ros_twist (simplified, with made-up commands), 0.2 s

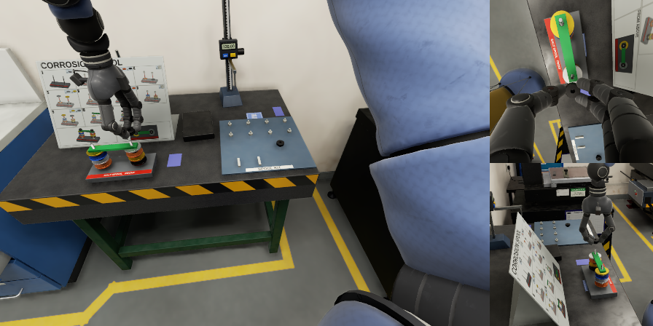R 746 79 165, 0 0 -100, 87 -49 0, 16, tips 0 -20 176, 15 18 177, -15 19 178. Base. Camera 132 -34 530, 67 -27 -69, -38 -93 0

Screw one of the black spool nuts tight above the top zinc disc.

twist: {linear: {x: 0.019, y: 0.036, z: -0.035}, angular: {x: 0.00, y: 0.00, z: 0.00}}
gripper: {position: 0.001}
thumb: {thumb_x: 0.000, thumb_y: 0.000, thumb_z: 0.000}
index: {index_x: 0.000, index_y: 0.000, index_z: 0.000}
middle: {middle_x: 0.000, middle_y: 0.000, middle_z: 0.000}
cmd_vel: {linear: {x: 0.000, y: 0.000}, angular: {z: 0.00}}
